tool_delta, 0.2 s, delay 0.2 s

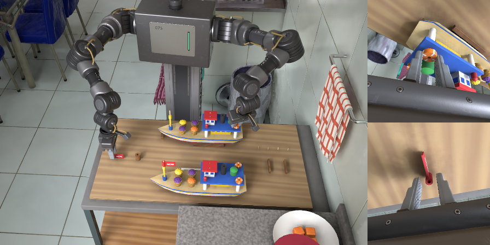R -327 1284 1124, 0 100 0, -6 0 -100, 28. L 217 1185 1202, -10 92 38, -95 2 -32, 23. Base. Camera 1328, -1 70 72, 100 1 0

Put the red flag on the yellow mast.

R500500514500500500472 L503500507500500500478 B500500500
